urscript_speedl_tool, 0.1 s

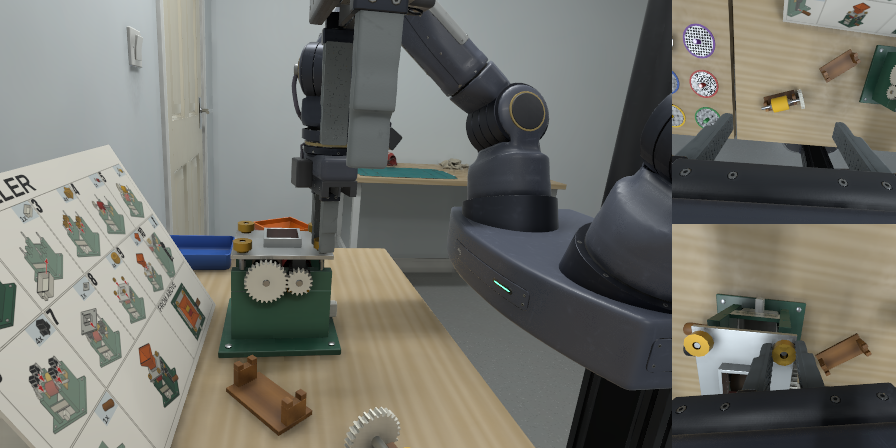R -7 186 580, 0 100 0, 33 0 -94, 24. L 9 20 288, 0 100 0, -15 0 99, 110. Base. Camera 345, 2 27 96, 100 -6 0

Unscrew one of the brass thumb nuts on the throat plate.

speedl(in_tool([0.000, 0.000, 0.000, -0.01, 0.00, 2.05]), a=5) # right
rq_move(172) # right
speedl(in_tool([0.000, 0.000, 0.000, 0.00, 0.00, 0.00]), a=5) # left
rq_move(0) # left
set_base([0.000, 0.000, 0.00])
